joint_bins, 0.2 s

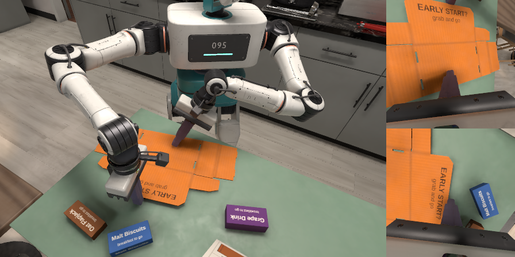R joints 100 42 -102 80 -82 86 -35, 544 -273 18, 1 0 -100, 95 -32 1, 0. L joints 72 5 -75 107 70 -81 79, 340 -158 18, 4 -45 -89, -32 -85 42, 0. Torso joints 230. Base. Camera 856 -164 608, -70 9 -71, 10 99 2

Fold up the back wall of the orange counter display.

134 130 131 131 131 135 130 1 128 128 128 128 128 128 128 1 128 128 128 128
